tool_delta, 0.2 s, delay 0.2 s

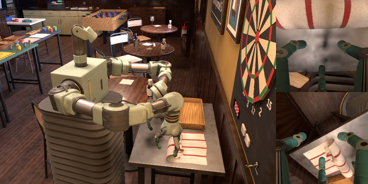R 142 728 938, 1 100 0, -32 0 95, 80, tips 0 -48 147, 42 24 147, -42 24 147. L 116 806 1209, 5 100 -1, 32 -2 -95, 80, tips 0 48 146, 42 -24 147, -42 -24 146. Base. Camera 876, 0 43 90, 100 1 0

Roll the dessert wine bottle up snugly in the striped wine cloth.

R518485498500501500501t500500500i499500500m500500500 L498499549500500500501t500500500i501499500m500500500 B500500500
